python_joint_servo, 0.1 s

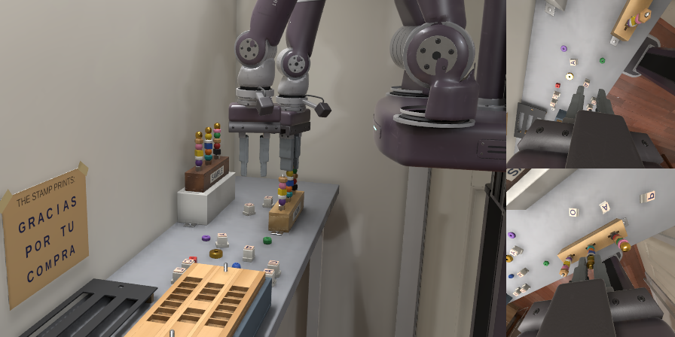R joints -20 15 39 112 2 13 42, 329 -88 128, 0 1 -100, -39 -92 -1, 15. L joints -11 11 39 105 1 24 -69, 373 126 164, 0 -1 -100, -98 -19 1, 26. Torso joints 766. Base. Camera 183 1201 424, 17 -96 -23, -98 -18 2
right.servo_j([-0.355, 0.260, 0.686, 1.962, 0.029, 0.232, 0.729])
right.gripper.move(0.015)
left.servo_j([-0.194, 0.193, 0.682, 1.841, 0.016, 0.427, -1.200])
left.gripper.move(0.026)
torso.move(0.766)
base.move(0.000, 0.000, 0.000)

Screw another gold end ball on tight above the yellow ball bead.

right.servo_j([-0.362, 0.237, 0.713, 1.943, -0.005, 0.249, 1.284])
right.gripper.move(0.011)
left.servo_j([-0.194, 0.204, 0.654, 1.860, 0.016, 0.425, -1.200])
torso.move(0.764)
